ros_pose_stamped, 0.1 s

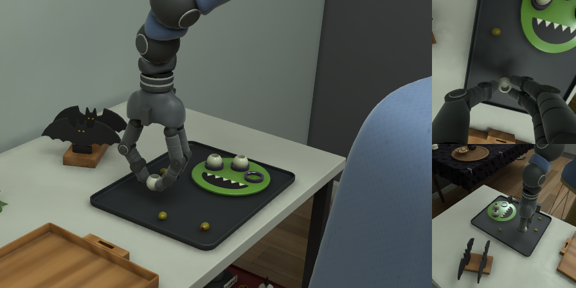R 663 185 60, 0 0 -100, -70 -72 -1, 19, tips 0 -22 176, 15 20 178, -15 19 178. Camera -434 597 670, 82 -40 -42, -42 -91 6
pose: {position: {x: 0.6631, y: 0.1852, z: 0.0599}, orientation: {x: -0.926, y: 0.377, z: -0.001, w: 0.003}}
gripper: {position: 0.0190}
thumb: {thumb_x: 0.0000, thumb_y: -0.0220, thumb_z: 0.1762}
index: {index_x: 0.0152, index_y: 0.0197, index_z: 0.1780}
middle: {middle_x: -0.0152, middle_y: 0.0194, middle_z: 0.1784}

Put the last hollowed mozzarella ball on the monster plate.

pose: {position: {x: 0.6644, y: 0.1330, z: 0.0674}, orientation: {x: -0.943, y: 0.332, z: 0.000, w: 0.001}}
gripper: {position: 0.0045}
thumb: {thumb_x: 0.0000, thumb_y: -0.0177, thumb_z: 0.1749}
index: {index_x: 0.0152, index_y: 0.0162, index_z: 0.1771}
middle: {middle_x: -0.0152, middle_y: 0.0165, middle_z: 0.1772}
